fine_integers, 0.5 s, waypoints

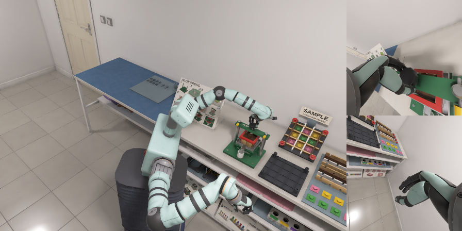R 459 -402 311, -1 0 -100, 100 8 -1, 17, tips 13 24 105, 20 54 105, 5 54 105. L 604 290 236, 1 0 -100, 32 -95 0, 45, tips 13 -11 105, 20 -68 105, 5 -68 105. Base. Camera 236 -1007 1240, -10 79 -61, 99 15 3
45895,-40162,31149,-21308,-23058,84,1750,1301,2424,10451,1977,5431,10524,541,5437,10514,60387,28967,23605,30997,5068,100,4489,1261,-1083,10475,1975,-6841,10544,530,-6823,10513,0,0,0

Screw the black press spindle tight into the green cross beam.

45895,-40104,31174,-21322,-23072,86,1776,1308,2405,10453,1974,5427,10525,539,5440,10511,60363,29068,23587,31245,-3423,86,2917,1460,-4017,9670,1877,-5232,10246,530,-5309,10113,-4,4,0
